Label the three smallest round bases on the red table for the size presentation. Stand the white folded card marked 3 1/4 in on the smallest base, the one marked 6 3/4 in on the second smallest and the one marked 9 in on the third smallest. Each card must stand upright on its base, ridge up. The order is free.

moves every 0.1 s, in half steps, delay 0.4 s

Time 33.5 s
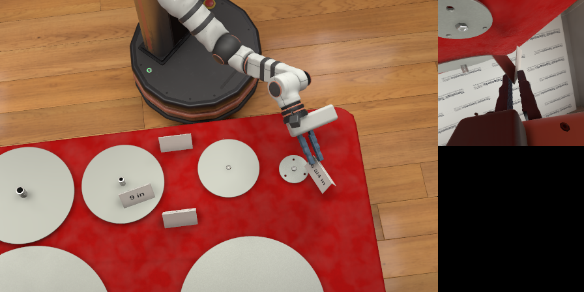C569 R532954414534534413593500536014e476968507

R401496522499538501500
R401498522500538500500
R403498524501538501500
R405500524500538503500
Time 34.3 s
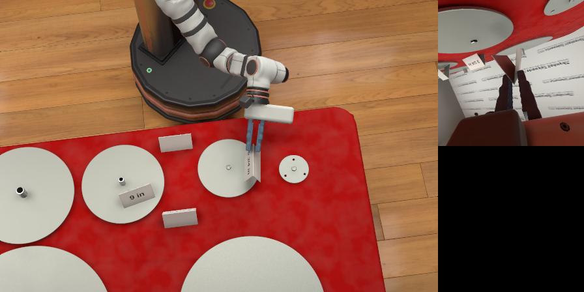C569 R490954423484535408598500482014e466979510

hold
hold
R497516500
R493532498
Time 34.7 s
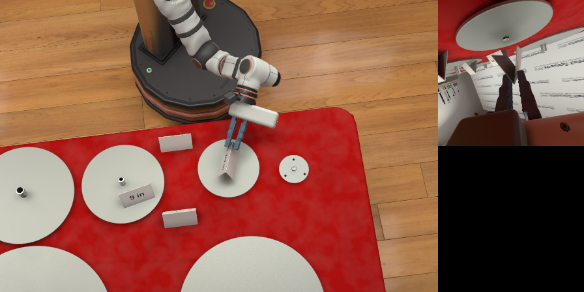C569 R478957426469535411594500467014e461982510

R494532500
R497524503
R500516503
R501508501500500500517
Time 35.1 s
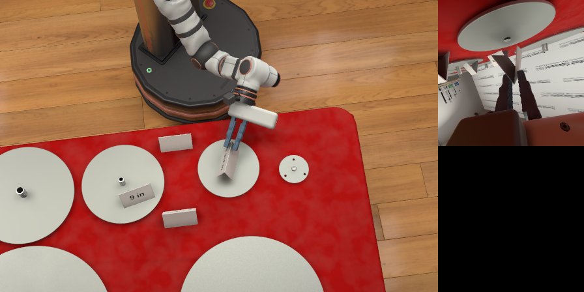C569 R478959426468534412594500466014e460983511

hold
hold
hold
R500498503
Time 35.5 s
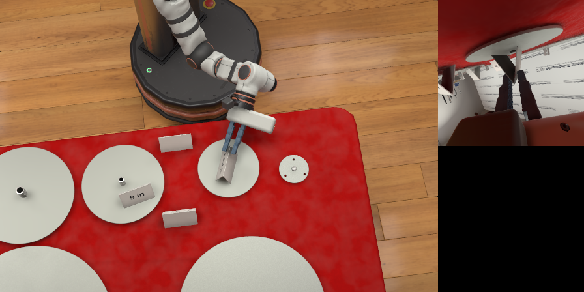C569 R477965426468534412594500466014e457985512

hold
hold
hold
R497472500500500500539
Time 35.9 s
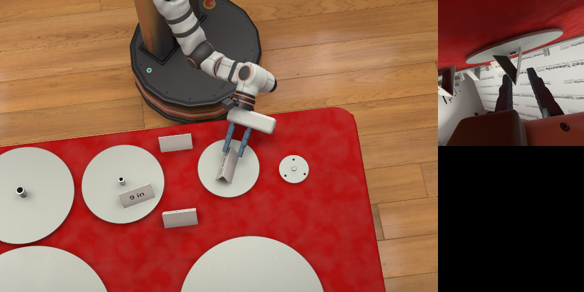C569 R477965426468534412594500466031e457985512

R492446494501502499500
R470446473504510496500
R449460449510516493500
R435480435515520492500
R431492433515522492500
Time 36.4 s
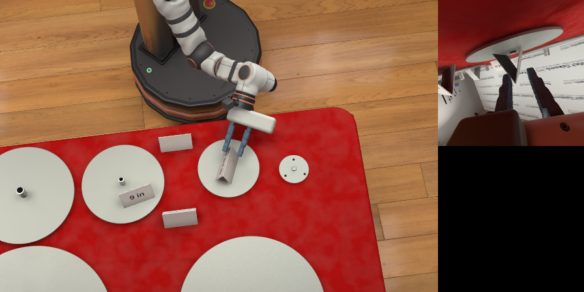C569 R477963426468534412594500466031e458984511

R429498434513520491500
R432500437513520491500
R438500440512518492500
R446500447510516493500
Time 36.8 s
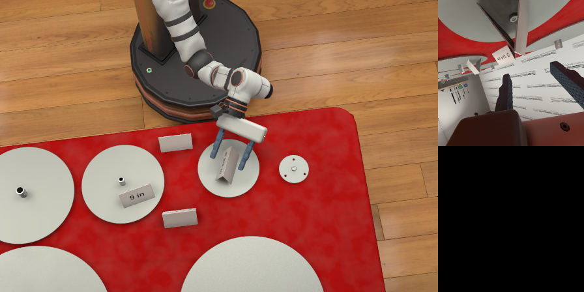C569 R467955415460542418590499456070e456975498

R454498455507514493500
R459498461506512495500
R463498466506510495500
R469500472504508496500
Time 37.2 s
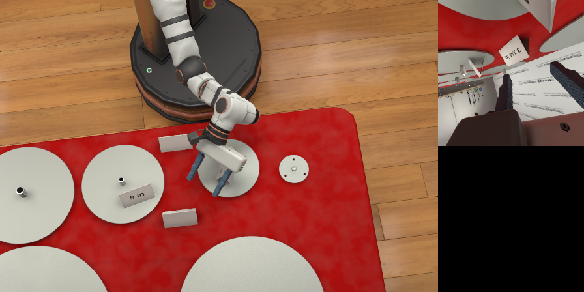C569 R452955401451553431582499442070e452963487

R478500479503506497500
R484498485503504497500
hold
R499498499
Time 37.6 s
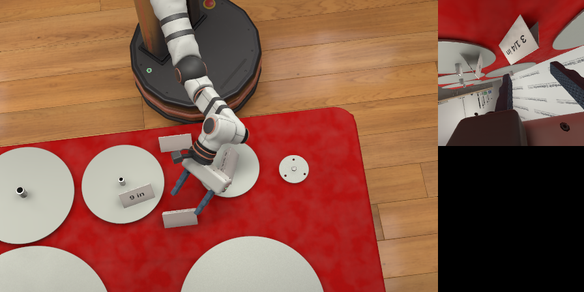C569 R442955391447559439575500434070e453952482

hold
R500498503
hold
hold
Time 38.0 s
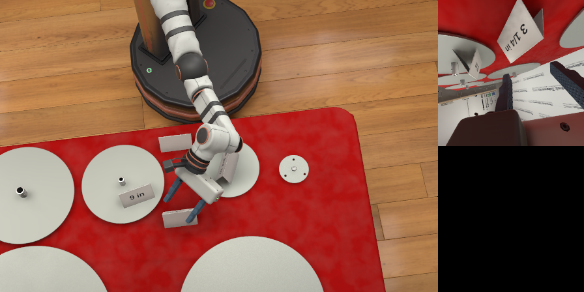C569 R439955388446562443573500431070e454944480

R499516501
R499532501
R499538501
R500536503
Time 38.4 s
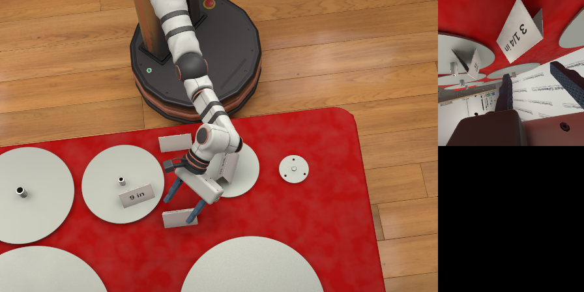C569 R439955387446562443573500432070e454945480

R500530503
R501520501500500500483
R506510497
R510502493500500500467
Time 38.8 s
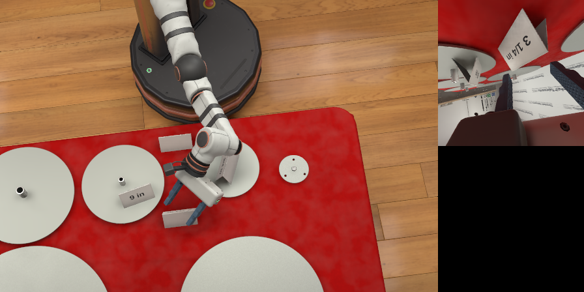C569 R438961387446562443573500431070e453948480

R512498492
R513498491499500499482
R512496489
R512496492
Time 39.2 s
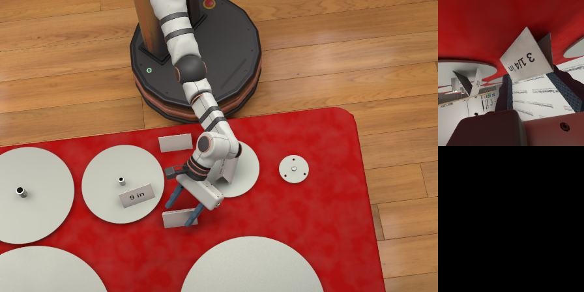C569 R439966386446562443573500431052e453949481

R510498499
hold
hold
R499498501500500500492
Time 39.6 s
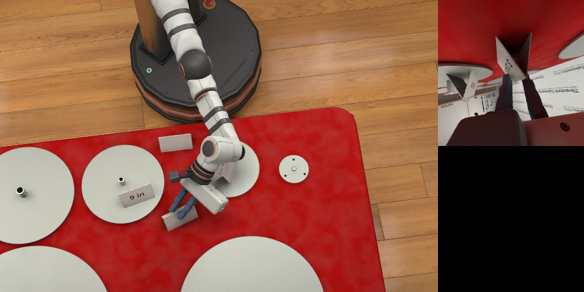C569 R442966384446562443572500431019e457940480

hold
R498498504
hold
hold
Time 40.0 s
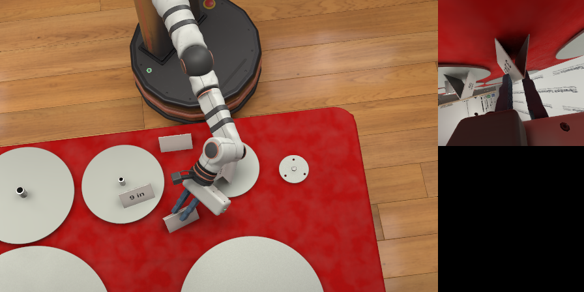C569 R443966383446562443573500431019e458934480

hold
hold
R498498504500500500496
hold
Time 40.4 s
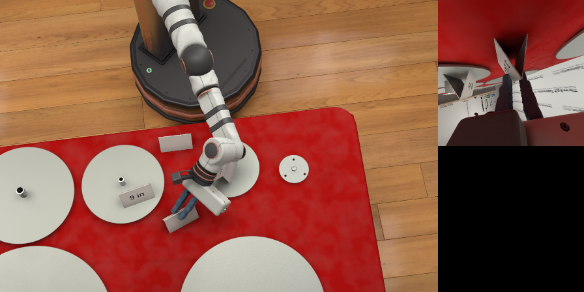C569 R443966383446562443573500431014e458933480

hold
R500494503
R500482503e499486501
R498466504e499474501
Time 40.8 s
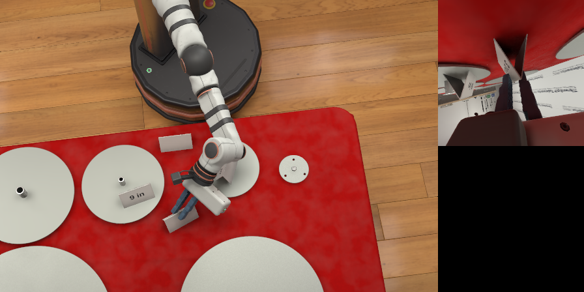C569 R443966383446562443573500431014e458933480

R500458506e499466501
R500458506e500464500
R498462504e500466500
R498466504e500468500
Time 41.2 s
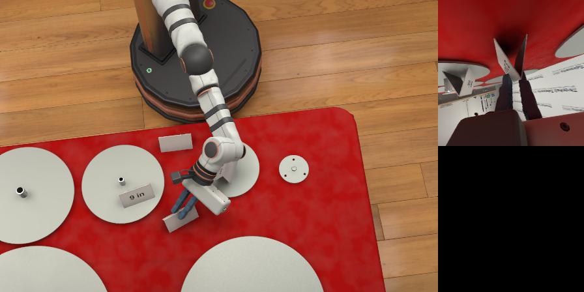C569 R443964383446562443573500431014e458932480

R498468504e500470500
R501470504e499470501
R501466504e500468500
R498468504e499468501
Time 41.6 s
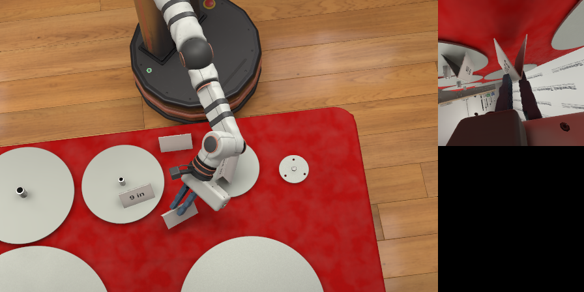C569 R443955383446562443573500431014e458924480

R498476504e499472501
Re499486501
hold
Re499500501
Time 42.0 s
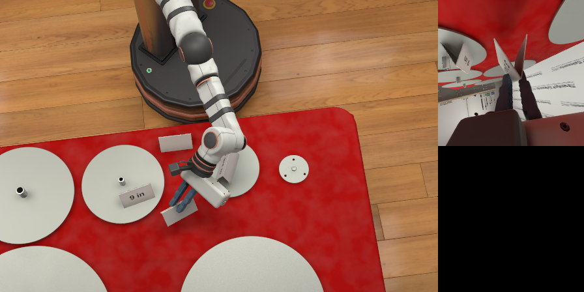C569 R443948383446562443573500431014e458917480

hold
hold
R504498504500498500500
R531498504500492500500
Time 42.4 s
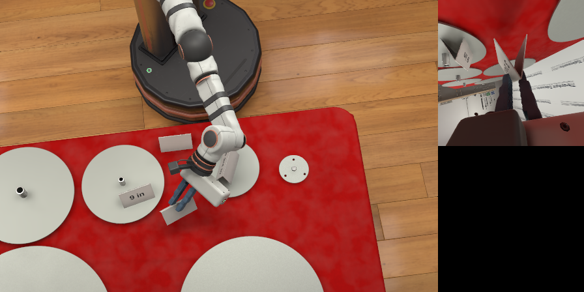C569 R443947383446562443573500431014e458914480

R583498511500482500500
R639502522499472501500
R682514542499462501500
R708526568500454500500
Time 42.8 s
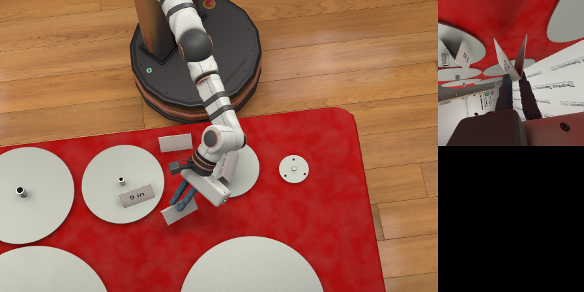C569 R444947383447562442574500432014e458913480

R714534595500452500500
R692536612500456500500
R653534612501462499500
R608526591501472499500
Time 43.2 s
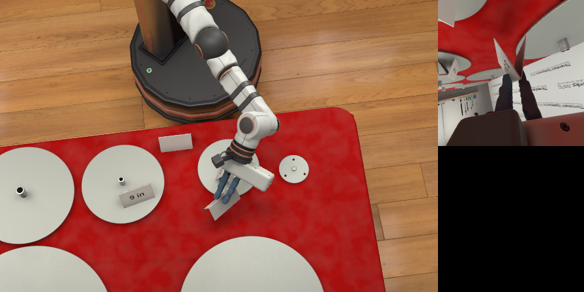C569 R478949389462561431588500452014e468920485

R561516558501484499500
R522506524
R503502506500498500500
hold
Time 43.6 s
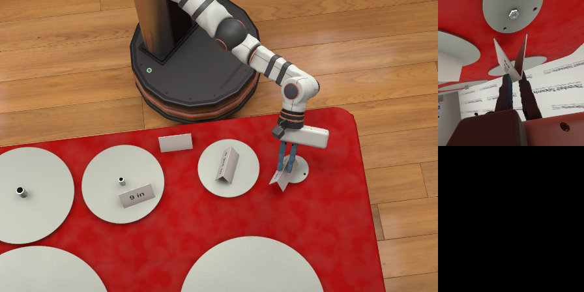C569 R513956409483561423598500479014e480936501

hold
R499514501
R499532499
R499532499
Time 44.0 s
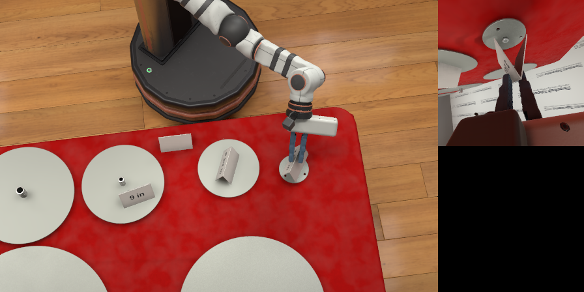C569 R521958417489562422599500486014e482939506

R499522501
R500512503
R500506503500500500516
R500502503
